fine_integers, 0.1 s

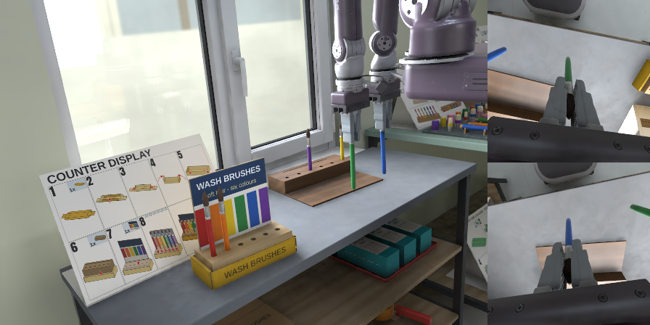R 317 -16 229, 1 -1 -100, 1 100 -1, 13. L 313 130 228, 1 0 -100, 1 100 0, 13. Base. Camera -353 970 502, 77 -56 -29, -61 -78 -11
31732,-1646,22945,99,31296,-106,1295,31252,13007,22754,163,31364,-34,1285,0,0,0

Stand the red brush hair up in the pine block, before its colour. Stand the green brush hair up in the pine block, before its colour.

30727,-1297,23002,-37,31345,-4,887,30247,13358,22700,123,31415,45,887,-3,-8,0
